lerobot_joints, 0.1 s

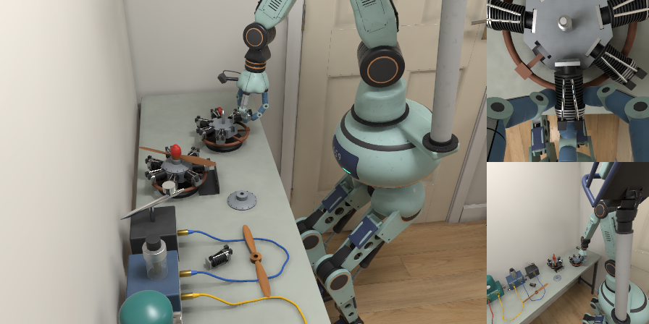R joints 26 7 136 21 23 90, 300 -140 887, 13 1 -99, -70 -71 -10, 23, tips 0 -20 146, 21 12 146, -13 8 145. Torso joints 230. Base. Camera 762 1075 1618, -28 -77 -57, -94 35 0
{"j1.pos": 26.3, "j2.pos": 6.9, "j3.pos": 136.3, "j4.pos": 20.7, "j5.pos": 22.8, "j6.pos": 90.3, "grip.pos": 16, "thumb_x.pos": 0.0, "thumb_y.pos": -19.6, "thumb_z.pos": 146.3, "index_x.pos": 20.6, "index_y.pos": 11.7, "index_z.pos": 146.2, "middle_x.pos": -12.7, "middle_y.pos": 7.5, "middle_z.pos": 145.1, "t1.pos": 230.0, "forward.pos": 0.0, "left.pos": 0.0, "turn_left.pos": 0.0}

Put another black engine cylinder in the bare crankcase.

{"j1.pos": 26.2, "j2.pos": 7.6, "j3.pos": 136.5, "j4.pos": 21.2, "j5.pos": 21.8, "j6.pos": 89.7, "grip.pos": 6, "thumb_x.pos": 1.0, "thumb_y.pos": -13.5, "thumb_z.pos": 143.3, "index_x.pos": 14.5, "index_y.pos": 4.7, "index_z.pos": 143.2, "middle_x.pos": -11.6, "middle_y.pos": 7.5, "middle_z.pos": 144.1, "t1.pos": 230.0, "forward.pos": 0.1, "left.pos": -0.1, "turn_left.pos": 0.0}
